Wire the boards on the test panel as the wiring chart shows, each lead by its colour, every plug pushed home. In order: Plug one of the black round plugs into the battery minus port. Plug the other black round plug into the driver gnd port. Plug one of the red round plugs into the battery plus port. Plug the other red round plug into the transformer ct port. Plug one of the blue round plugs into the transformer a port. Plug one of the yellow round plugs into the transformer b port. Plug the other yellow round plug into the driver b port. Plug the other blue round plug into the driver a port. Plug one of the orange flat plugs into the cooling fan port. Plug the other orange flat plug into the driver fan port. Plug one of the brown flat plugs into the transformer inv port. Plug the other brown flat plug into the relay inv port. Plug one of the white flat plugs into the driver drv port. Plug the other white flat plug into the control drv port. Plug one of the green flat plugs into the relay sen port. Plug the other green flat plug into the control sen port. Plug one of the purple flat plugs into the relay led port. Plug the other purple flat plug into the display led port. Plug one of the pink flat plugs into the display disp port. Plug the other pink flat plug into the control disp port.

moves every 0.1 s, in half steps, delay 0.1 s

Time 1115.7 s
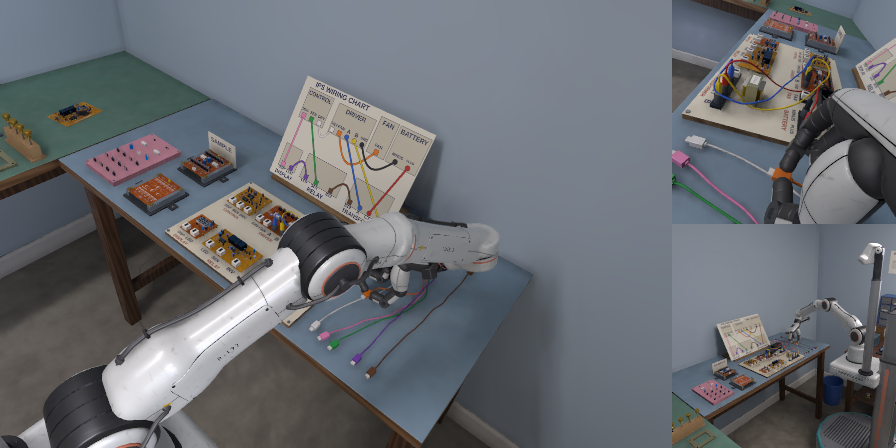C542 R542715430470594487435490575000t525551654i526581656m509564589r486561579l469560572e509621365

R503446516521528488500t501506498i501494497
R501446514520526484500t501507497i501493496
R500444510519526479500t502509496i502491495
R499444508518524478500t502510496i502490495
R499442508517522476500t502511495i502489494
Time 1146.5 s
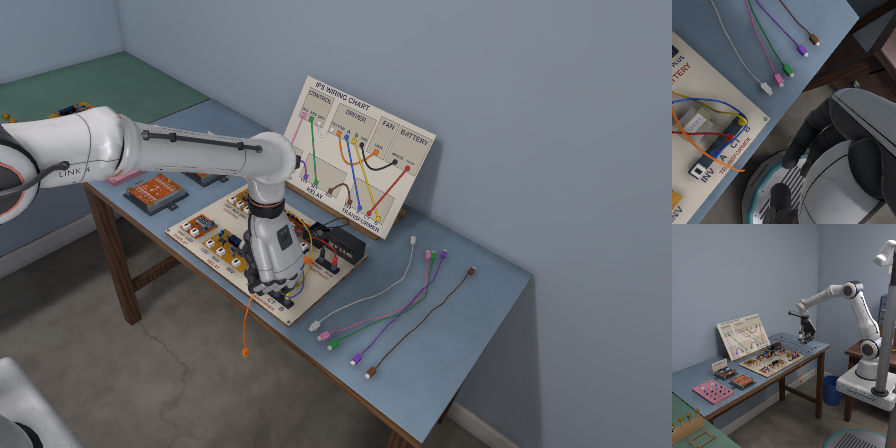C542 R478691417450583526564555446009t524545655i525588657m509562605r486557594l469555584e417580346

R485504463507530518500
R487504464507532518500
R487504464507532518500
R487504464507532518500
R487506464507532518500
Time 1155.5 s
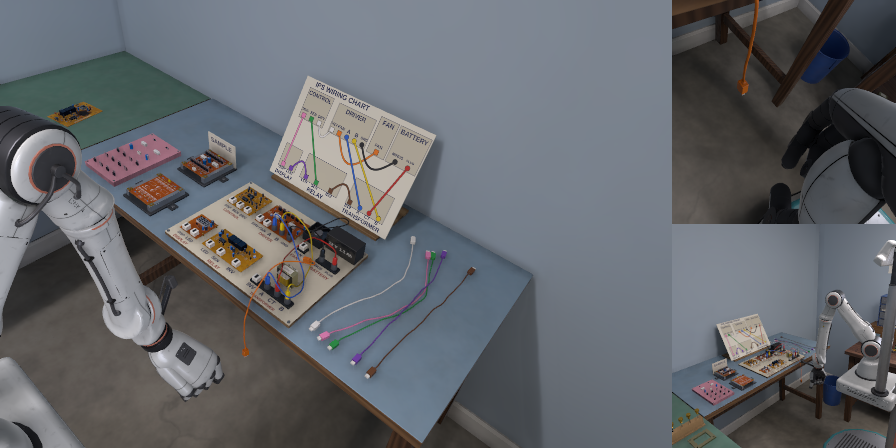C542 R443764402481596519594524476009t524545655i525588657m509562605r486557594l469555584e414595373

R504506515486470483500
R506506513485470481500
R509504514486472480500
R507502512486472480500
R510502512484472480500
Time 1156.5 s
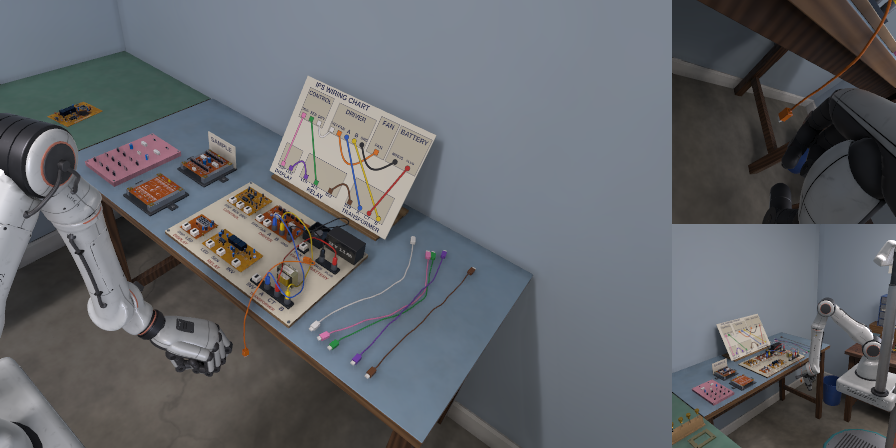C542 R449767407514598486597490524009t524545655i525588657m509562605r486557594l469555584e406604385

R513500510481476480500
R513502507481478480500
R515500509480478478500
R515500509480478478500
R513500510477478478500
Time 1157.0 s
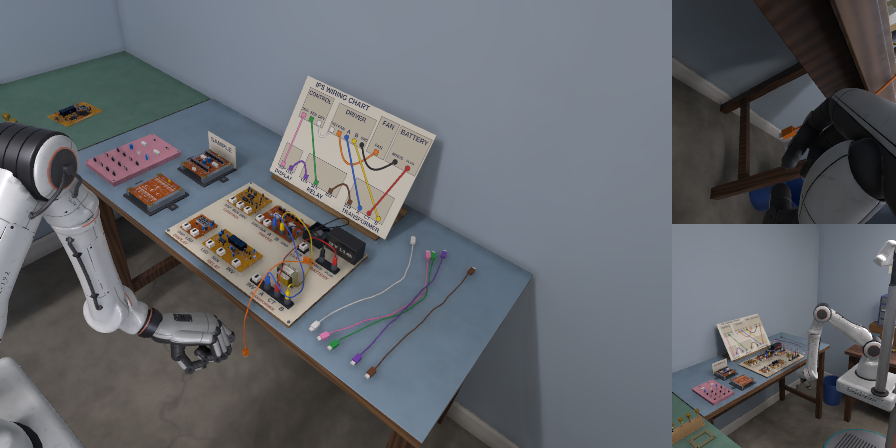C542 R454766409536589473586480547009t524545655i525588657m509562605r486557594l469555584e403611391

R513500507477478478500
R512500508478480476500
R513500507477482478500
R515502509477482478500
R513502507477482478500
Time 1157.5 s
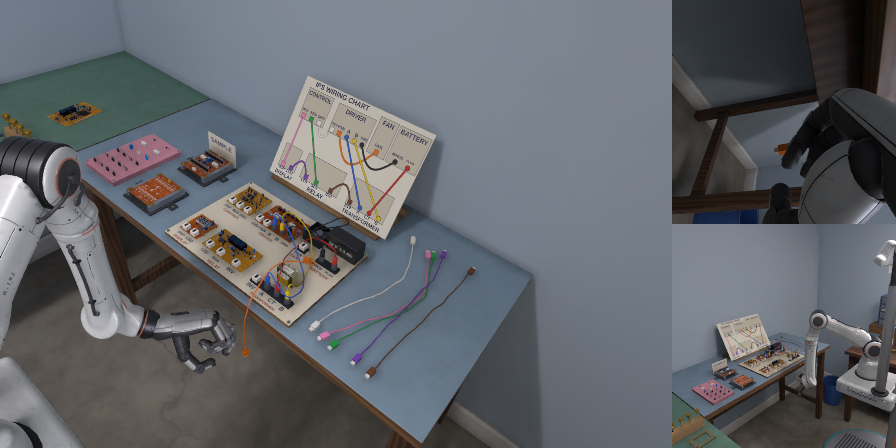C542 R459766411559572463570477567009t524545655i525588657m509562605r486557594l469555584e400621397

R513500507475482476500
R515500509477484478500
R522502511478488479500
R526500513483490483500
R518500509490494490500
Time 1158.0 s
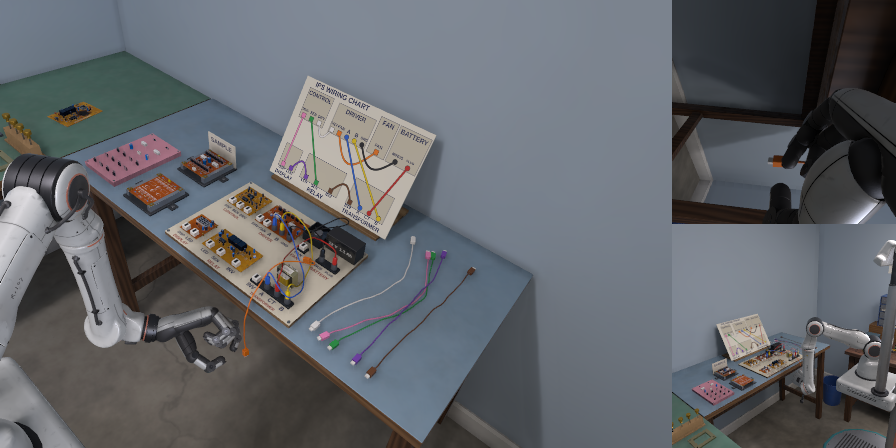C542 R466765415578547459554481582009t524545655i525588657m509562605r486557594l469555584e399634403

hold
hold
hold
R500498497
hold
R505500503502500499500
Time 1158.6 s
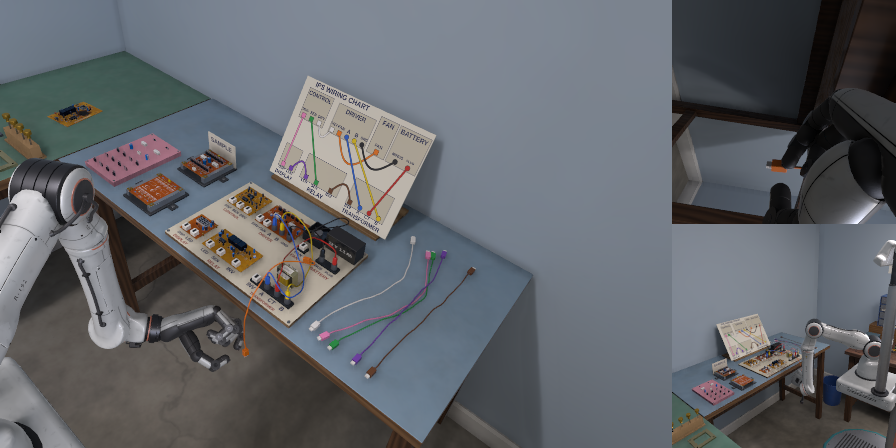C542 R467765415579546459554482583009t524545655i525588657m509562605r486557594l469555584e399635403

R515502516502500496500
R524504520
R527504514500500497500
R525502503
R524498491
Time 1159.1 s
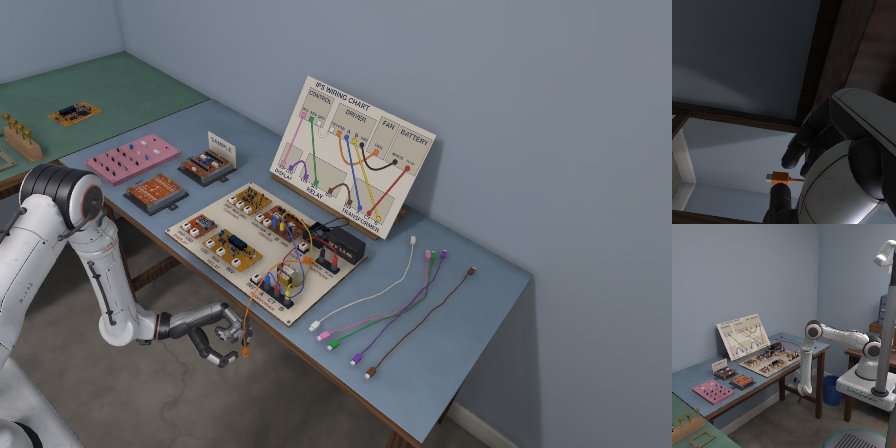C542 R472766419580544459553480582009t524545655i525588657m509562605r486557594l469555584e403638403

R517498489502498499500
hold
R500498497
hold
hold
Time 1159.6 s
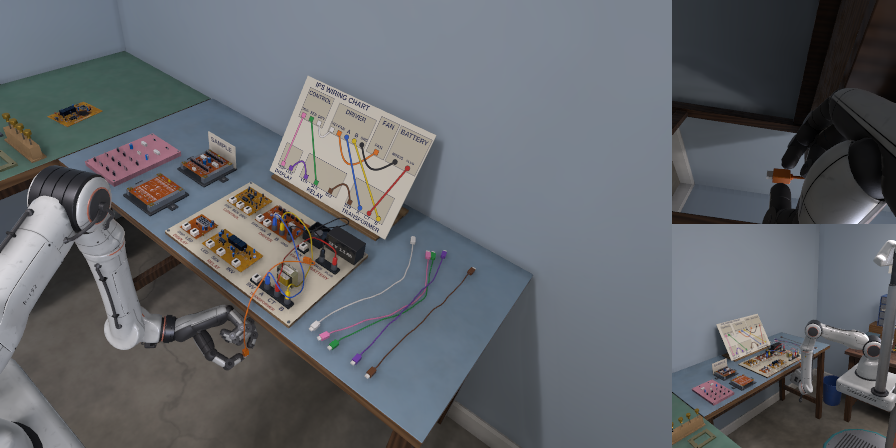C542 R475766418580543459553480583009t524545655i525588657m509562605r486557594l469555584e406638403

hold
hold
hold
R500498500
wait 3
Rt500506500i500495500
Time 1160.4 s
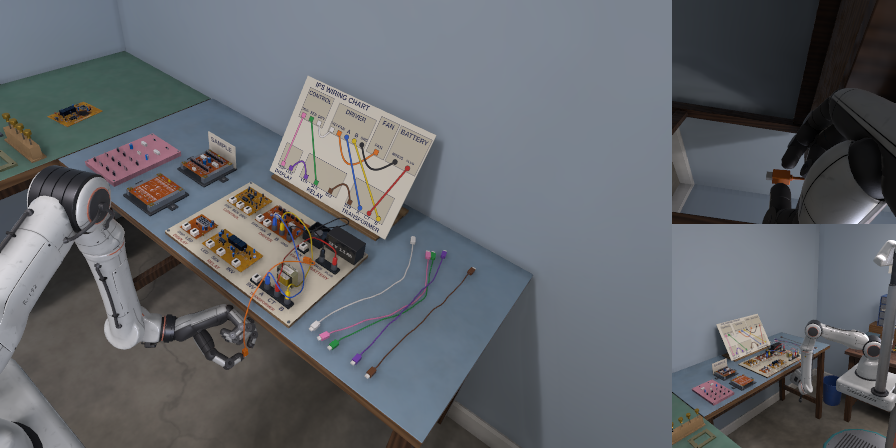C542 R475766418580543459553480583009t524545655i525588657m509562605r486557594l469555584e405638403

hold
Ri500495500
Rt500503500i501494500
hold
Rt500500498i500497498l501500500
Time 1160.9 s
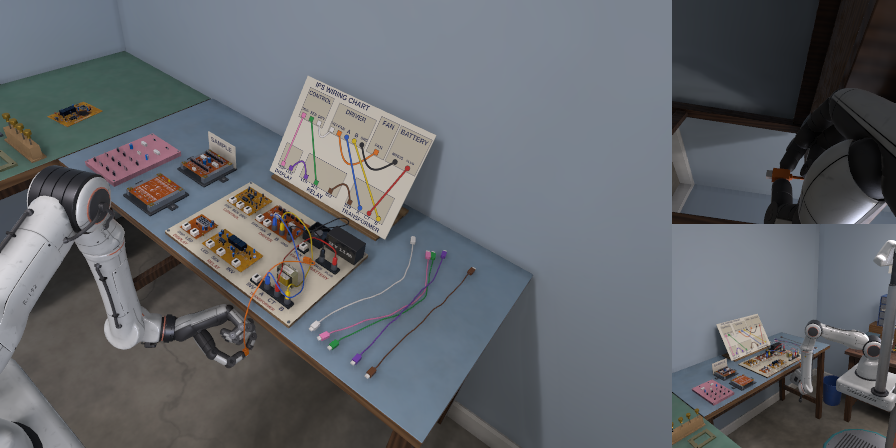C542 R475766418580543459553480583000t524550656i526582658m509562605r486557594l469555584e405638403

Rt501505496i501494495m500500496r500501497l501501497
Rt502511494i502490493r500500496l501501496
Rt502513494i503488494m500500495r500500496
Ri502489495m500500495r500500496l501501496
Rr500500496
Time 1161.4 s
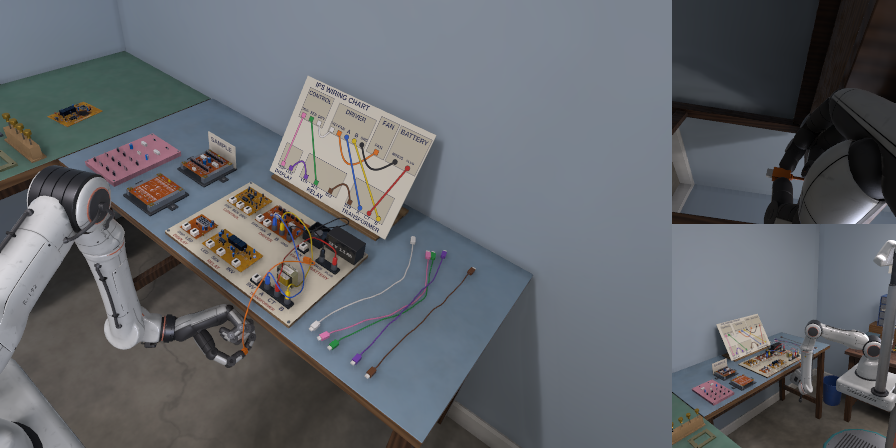C542 R475766418580543459553480583000t525551654i527580655m509562599r486557589l470557580e405638403

Ri501489495m500500496r500501496l501501497
Rm500500496r500501496l500501497
hold
Rt501513495m500500496r500501496l500501497
Rm500500496l500501497
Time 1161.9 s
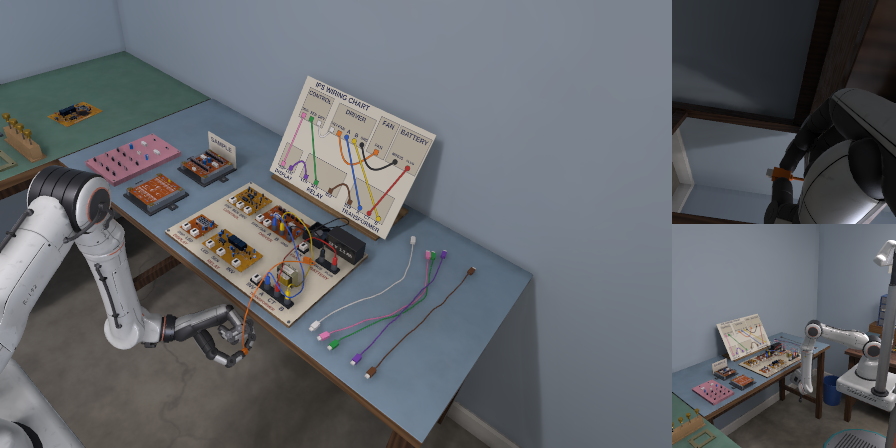C542 R475766418580543459553480583000t525551654i526580655m509562594r486558584l470558575e405638403

Rm500501496r499501497
hold
Rm500502499r499502498
R491496486
R475492466
R458480449501502502500
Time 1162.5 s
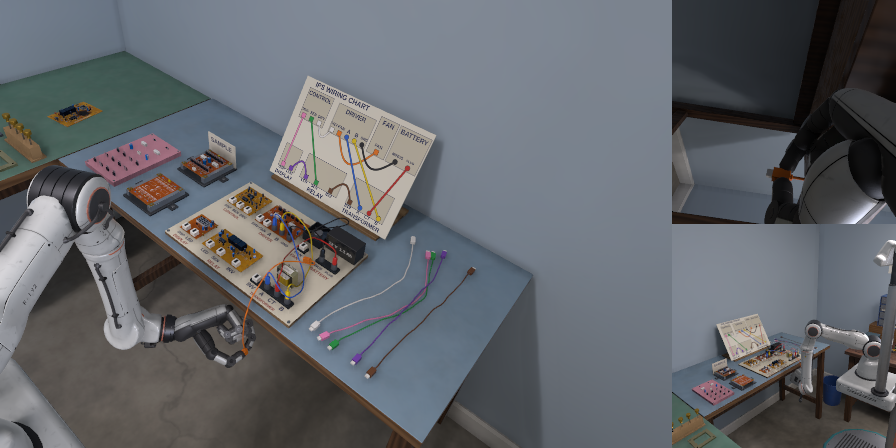C542 R474766417580543459553480583000t524552654i526580656m509564589r485560580l469559573e405637403

R449464441501504504500
R449444443503508507500
R452422454504512512500
R463408471504512512500
R475400485504514512500
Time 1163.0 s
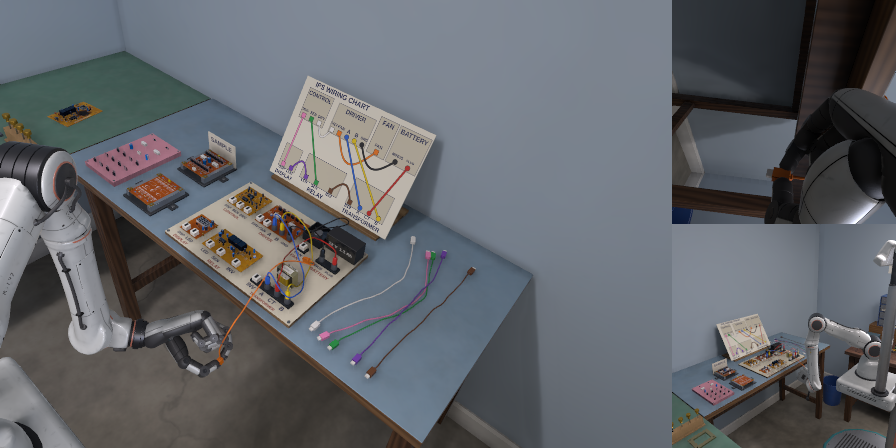C542 R460752403575551458558480579000t524552654i526580656m509564589r485560580l469559573e394615395

R483396495506514513500
R490394503504514515500
R493390508504514515500
R495388509506514513500
R496388511506514513500
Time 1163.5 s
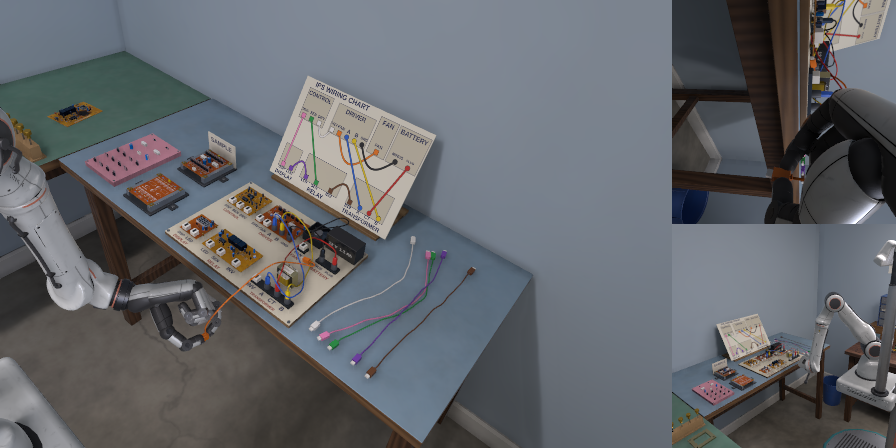C542 R455727402564561454567484572000t524552654i526580656m509564589r485560580l469559573e392591374

R501390514504514512500
R508392522503510510500
R520396530502506506500
R530402540500502503500
R537412545499498498500
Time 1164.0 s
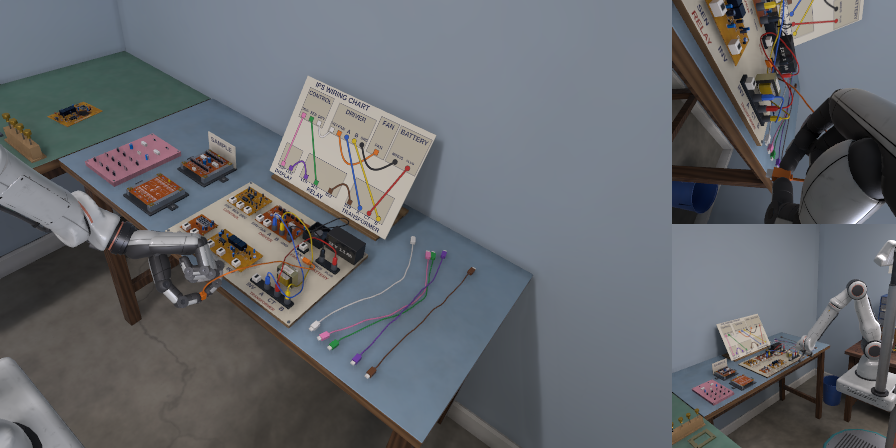C542 R456699407553569451575488565000t524552654i526580656m509564589r485560580l469559573e392576347

R543412550497496497500
R546414550
R546418550500496497500
R546418550500494497500
R544416552500494497500
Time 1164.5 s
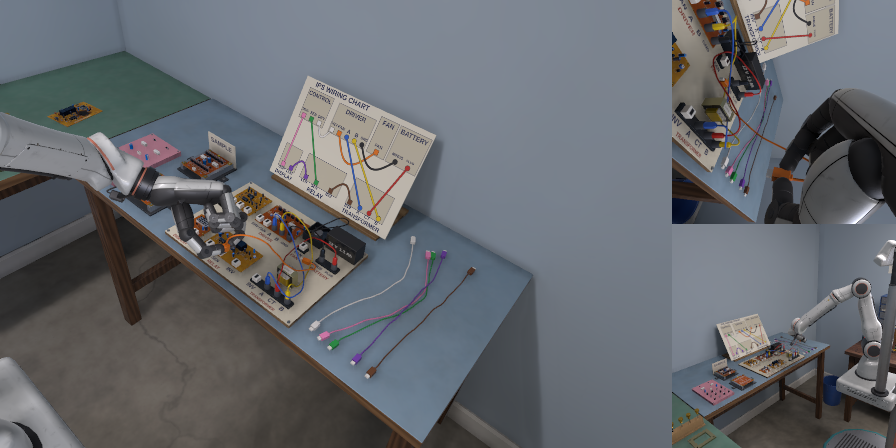C542 R467676421554569451573489567000t524552654i526580656m509564589r485560580l469559573e394575342

R546418550500496497500
R545420549499496496500
R545420549499496496500
R543418550500494497500
R538426544500494497500
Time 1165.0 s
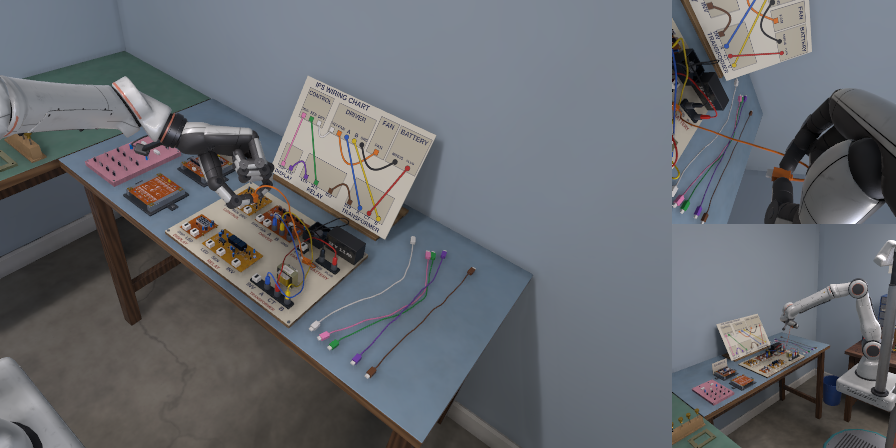C542 R479653436557567452571490570000t524552654i526580656m509564589r485560580l469559573e397576346

R536428538
R530434530500496497500
R525434524
R520440515502496499500
R516442510
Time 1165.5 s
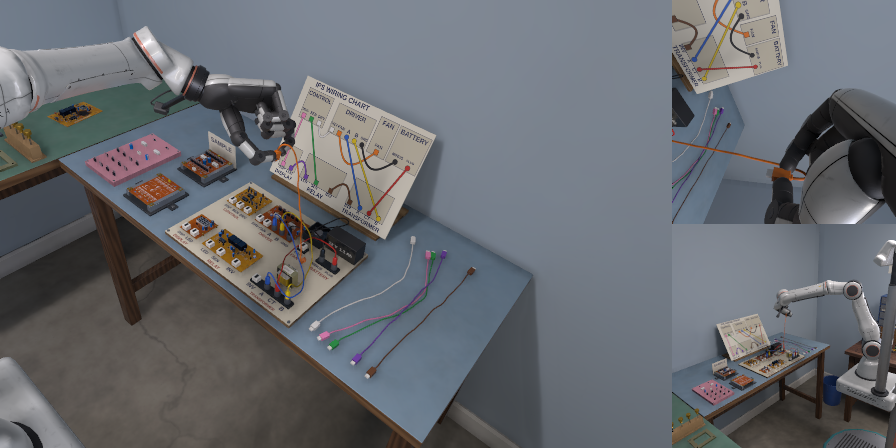C542 R488635446559566453568490572000t524552654i526580656m509564589r485560580l469559573e400578351

R512448506500496497500
R508450504
R507450499
R506448498502498499500
R506448498500498497500
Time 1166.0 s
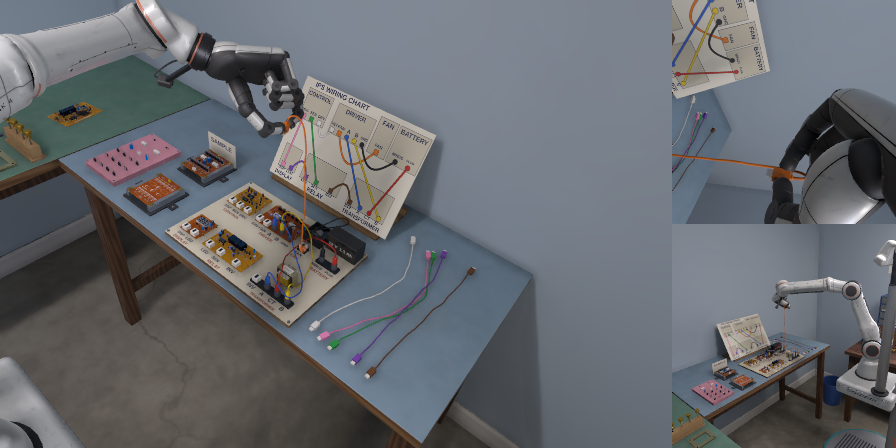C542 R492621448561565455567489574000t524552654i526580656m509564589r485560580l469559573e401579352

R505448496499498498500
R505450496499498498500
R506442495
R507430497499498498500
R509420495500496500500
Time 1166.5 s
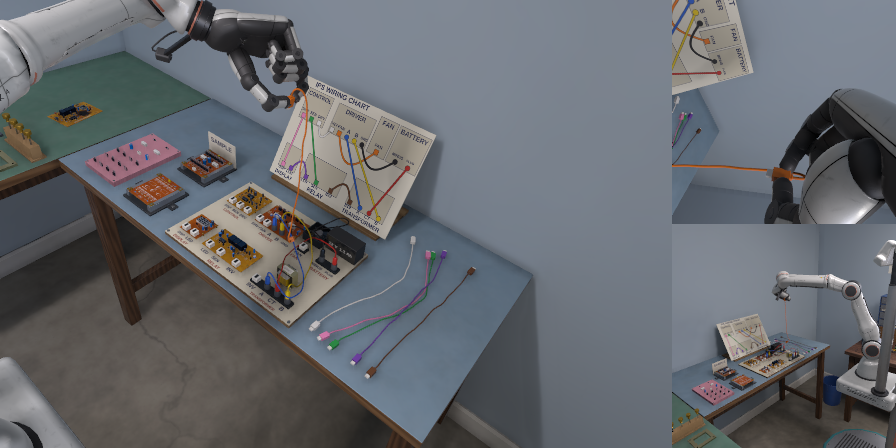C542 R493607448562564455565489575000t524552654i526580656m509564589r485560580l469559573e401579352

R508420494
R506436495500498497500
R503468497
hold
hold
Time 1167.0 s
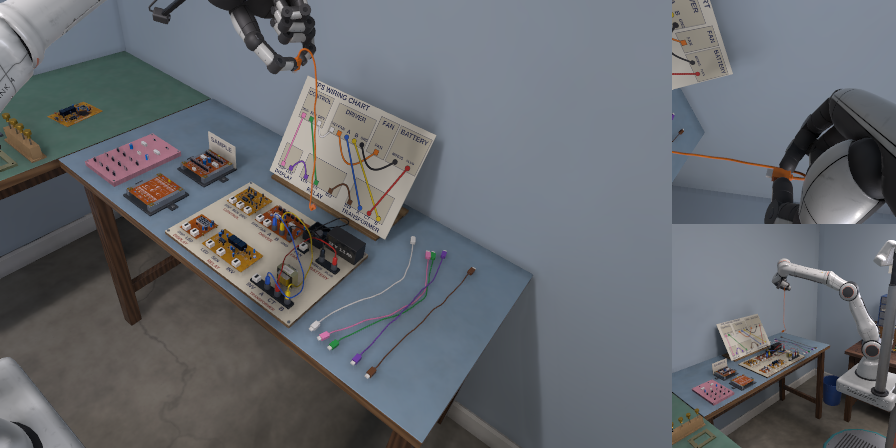C542 R495590448564564457563489577000t524552654i526580656m509564589r485560580l469559573e403580355

hold
hold
R499498496
hold
hold
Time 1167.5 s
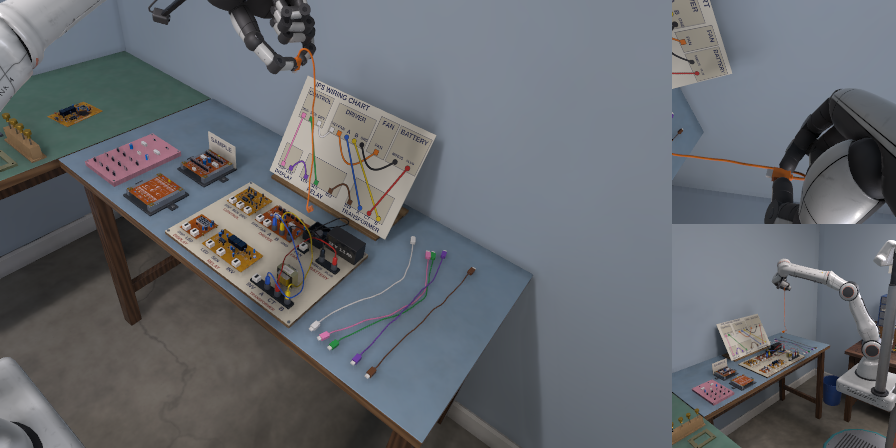C542 R495590448564563457563489577000t524552654i526580656m509564589r485560580l469559573e402580355

hold
hold
hold
hold
hold
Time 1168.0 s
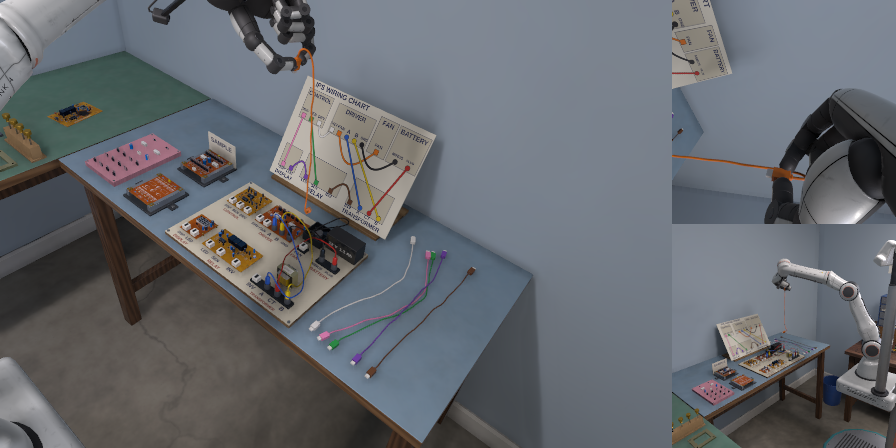C542 R495590448564563457563489577000t524552654i526580656m509564589r485560580l469559573e402580355

hold
hold
hold
hold
hold
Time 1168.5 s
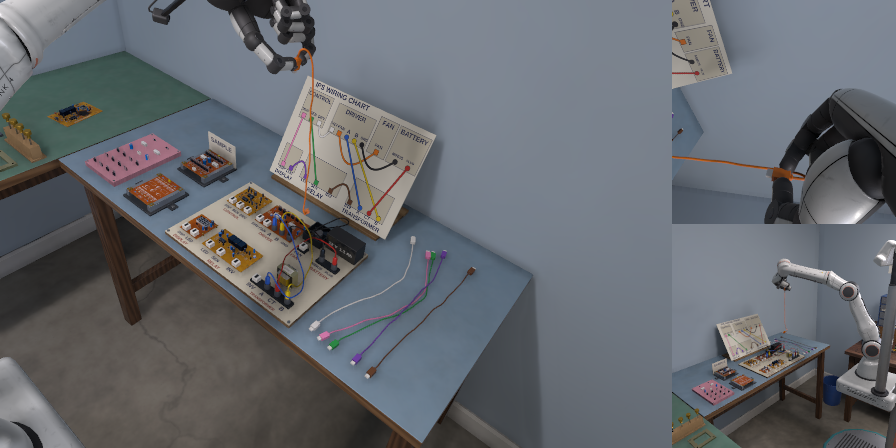C542 R495590448564563457563489577000t524552654i526580656m509564589r485560580l469559573e402580355

hold
hold
hold
hold
hold
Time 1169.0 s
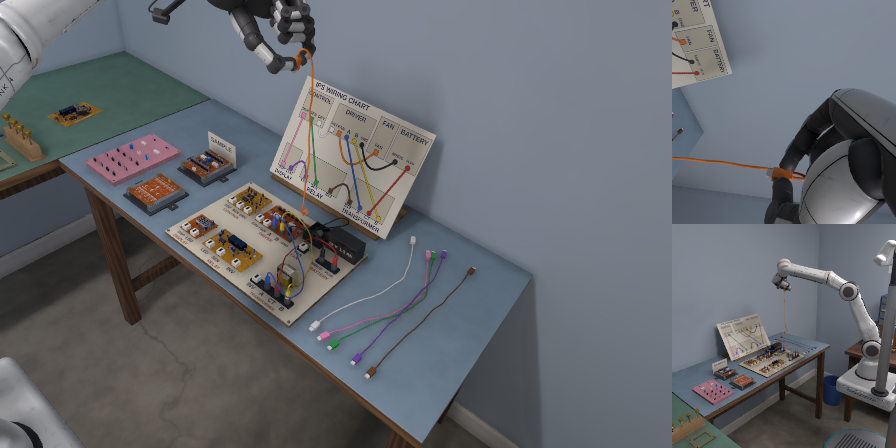C542 R495590448564563457563489577000t524552654i526580656m509564589r485560580l469559573e402580355

hold
hold
hold
hold
hold
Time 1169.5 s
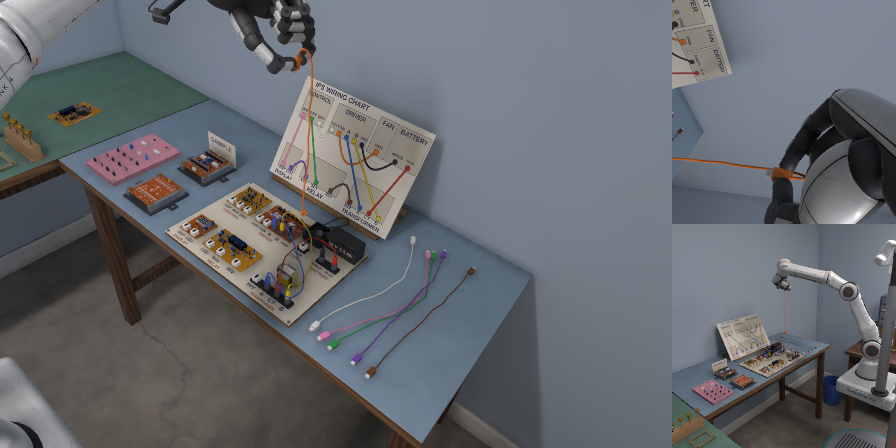C542 R495590448564563457563489577000t524552654i526580656m509564589r485560580l469559573e402580355

hold
hold
hold
R482496468501502502500
R464496439
R448492416501504502500
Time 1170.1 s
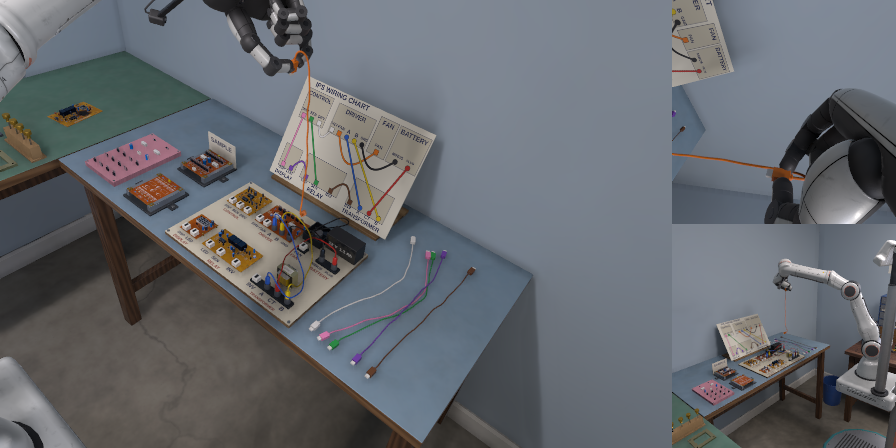C542 R493590445563564456564489576000t524552654i526580656m509564589r485560580l469559573e401579353

R444494409501506504500
R443496407501506504500
R444496409501506504500
R443498407501506504500
R443506407501508504500
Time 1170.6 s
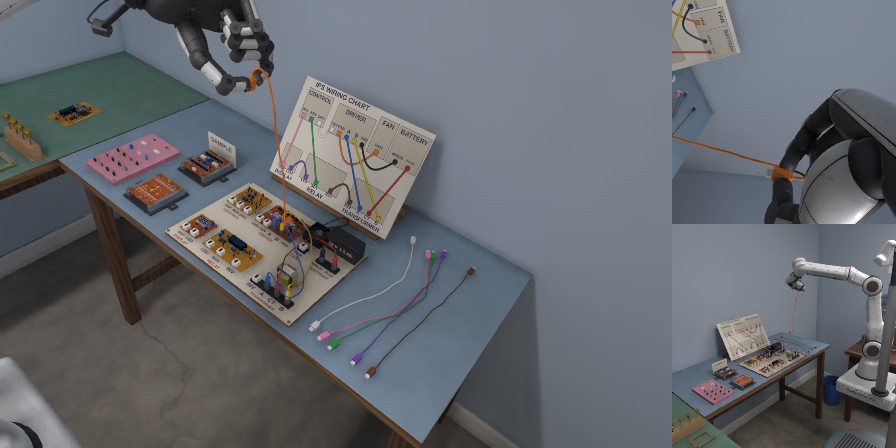C542 R476589418561565456566488574000t524552654i526580656m509564589r485560580l469559573e390571323

R449528418502508506500
R459556433505508509500
R479580458507508512500
R492598478510508515500
R501606492511508517500
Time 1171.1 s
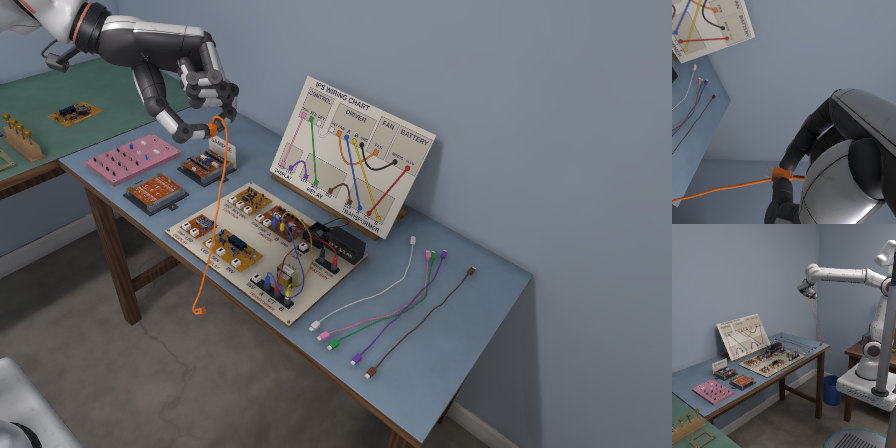C542 R466603404556571457571487570000t524552654i526580656m509564589r485560580l469559573e386572307

R502604496511508514500
R502606499513508513500
R503604497516506513500
R502604496516506513500
R502604496514506511500
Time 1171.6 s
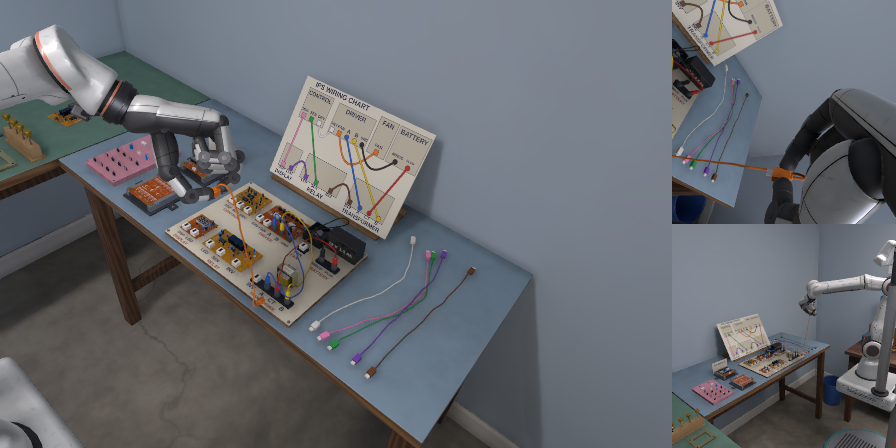C542 R466633403543582463577488563000t524552654i526580656m509564589r485560580l469559573e385572305

R503604500514504511500
R506604501514504511500
R507602505507502505500
R510606512497498497500
R514604520492496491500
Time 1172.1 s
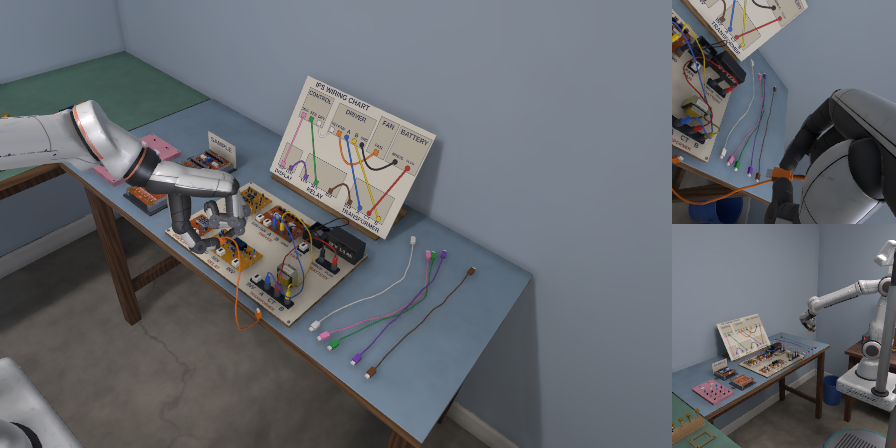C542 R468665405536588467580489559000t524552654i526580656m509564589r485560580l469559573e387571313

R517604525490494488500
R523596535487492484500
R529586549487492484500
R538564569486492486500
R545536584487492484500
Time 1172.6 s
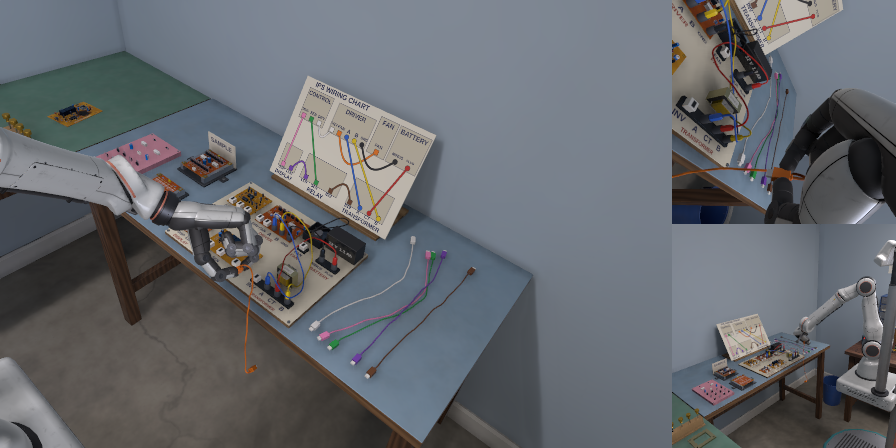C542 R474688414546579459576488564000t524552654i526580656m509564589r485560580l469559573e395573335

R548516595487492484500
R548502595487492484500
R550494596487490484500
R548492595487490484500
R548492595489492483500
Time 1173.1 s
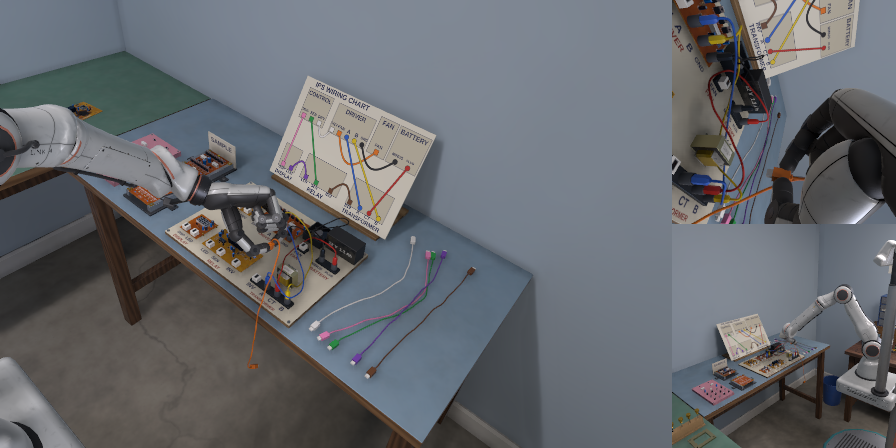C542 R488691439558566452571489570000t524552654i526580656m509564589r485560580l469559573e404584363

R550492596489492483500
R550494596487490484500
R546498592489490486500
R538512575493492488500
R527524553495494491500
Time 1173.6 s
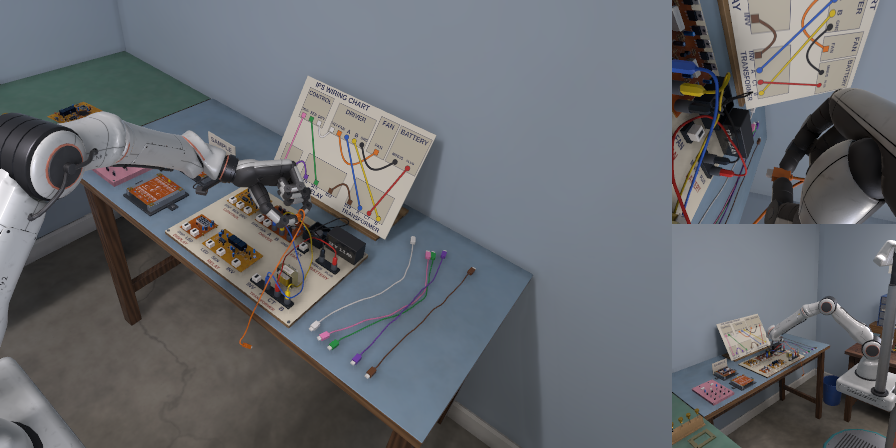C542 R501690464567552448566490575000t524552654i526580656m509564589r485560580l469559573e410602383

R516516526
R506500508502496496500
hold
R499496498502496499500
hold
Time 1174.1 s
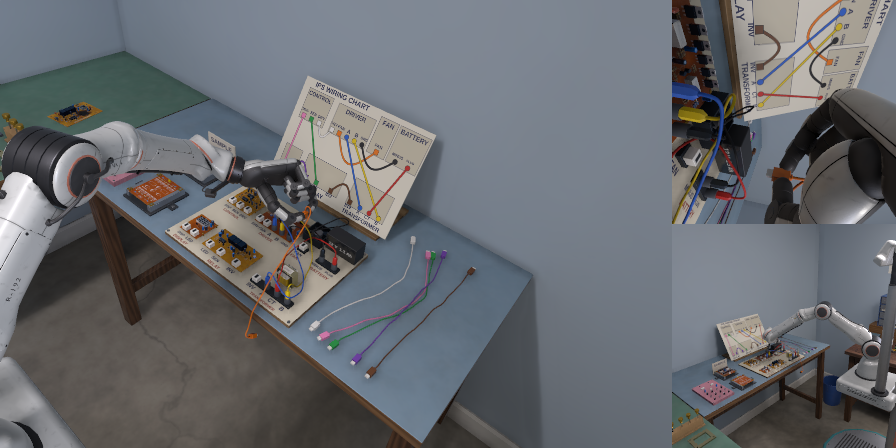C542 R504693469570549449564489576000t524552654i526580656m509564589r485560580l469559573e412611388

hold
hold
hold
hold
R502496499
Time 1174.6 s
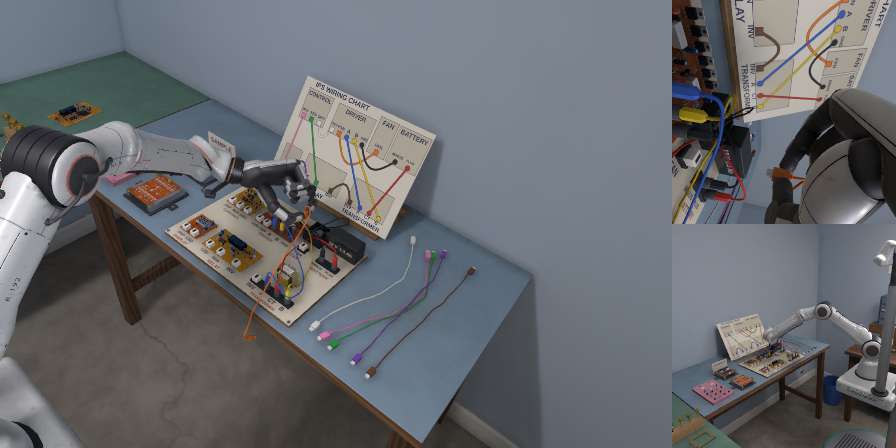C542 R504693469571549449563489577000t524552654i526580656m509564589r485560580l469559573e412610388

hold
hold
hold
hold
R502520493504502505500
R501542489506502508500
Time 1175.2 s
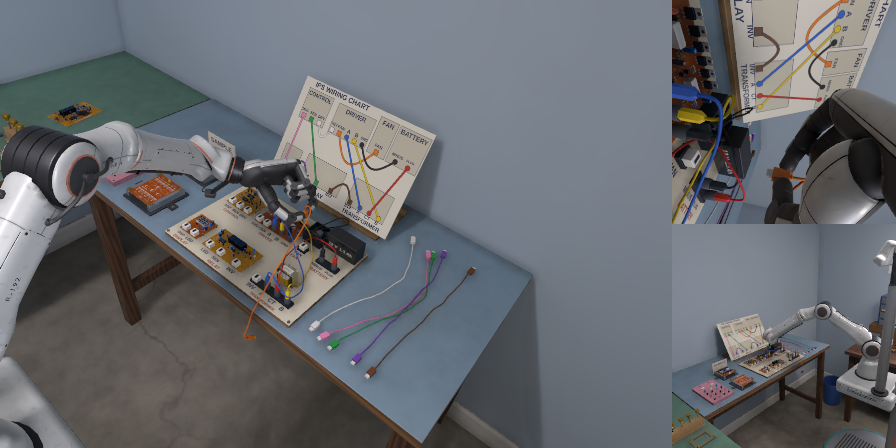C542 R505694469571550449563489577000t524552654i526580656m509564589r485560580l469559573e412610388

R501548489508500507500
R501538492507500505500
R502532496505500506500
R502530496
R502528499
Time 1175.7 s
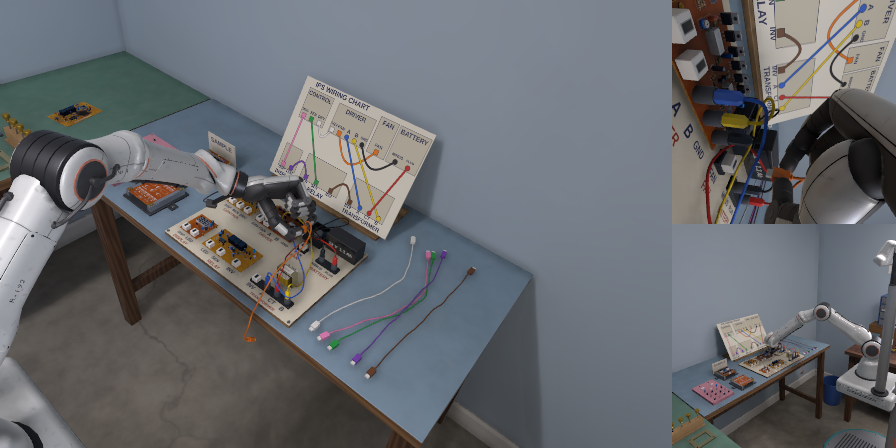C542 R505706468567556452564489576000t524552654i526580656m509564589r485560580l469559573e414613389

R500526500
R503518503502500499500
R504514502
R503508500
hold
